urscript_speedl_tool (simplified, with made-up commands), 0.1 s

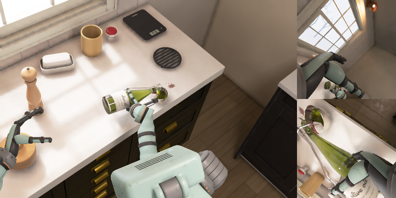R 62 1288 998, -45 0 89, 1 100 0, 78, tips 12 -9 103, 18 82 105, 4 81 106. L -183 846 540, 91 -8 40, 40 3 -91, 81, tips 13 10 103, 18 -89 104, 3 -89 105. Camera 1376, 10 79 61, 99 -12 0

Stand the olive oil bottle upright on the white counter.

right: speedl(in_tool([0.003, -0.027, 0.000, -0.01, 0.00, -0.72]), a=5)
right: rq_move(57)
right: set_thumb([0.000, 0.000, 0.000])
right: set_index([0.000, 0.000, 0.000])
right: set_middle([0.000, 0.000, 0.000])
left: speedl(in_tool([0.000, 0.000, 0.000, 0.00, 0.00, 0.00]), a=5)
left: rq_move(0)
left: set_thumb([0.000, 0.000, 0.000])
left: set_index([0.000, 0.000, 0.000])
left: set_middle([0.000, 0.000, 0.000])
